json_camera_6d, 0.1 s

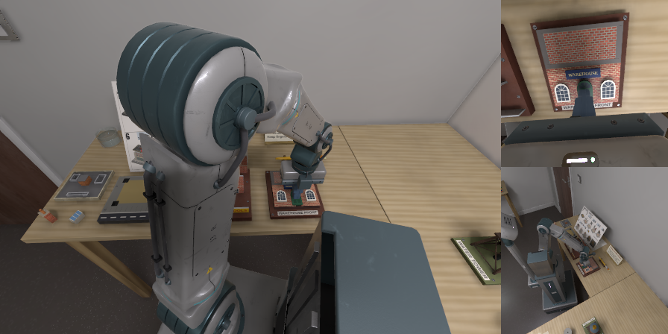R 137 81 645, -1 70 72, 100 -2 3, 0. Base. Head -76 46. Camera 568, 0 -69 -72
{"arm": {"position": [0.137, 0.081, 0.645], "rotation": [-0.036, -0.718, 0.695, 0.999, -0.021, 0.029], "gripper": 0.000}, "base": [0.000, 0.000, 0.000], "head": [-1.327, 0.804]}

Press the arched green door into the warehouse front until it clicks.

{"arm": {"position": [0.109, 0.073, 0.640], "rotation": [-0.036, -0.720, 0.693, 0.999, -0.022, 0.029], "gripper": 0.000}, "base": [0.000, 0.000, 0.000], "head": [-1.326, 0.804]}
